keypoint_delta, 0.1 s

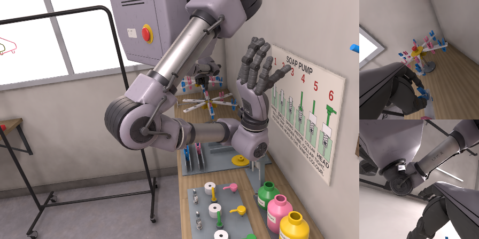R 185 154 569, 65 -75 14, -67 -65 -35, 96, tips 15 -12 123, 26 105 124, 5 106 125, -16 106 122, -40 102 103. L 86 558 1540, 0 100 0, 26 0 -97, 10, tips 15 -29 124, 22 -62 126, 5 -45 63, -12 -43 56, -28 -40 51. Base. Camera 747, -6 44 90, 99 14 0

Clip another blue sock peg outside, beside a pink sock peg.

R500500500t500500500i500500500m500500500r500500500 L500506500497500509503500491t503487497i499513496m500500500r500500500l500500500 B500500500
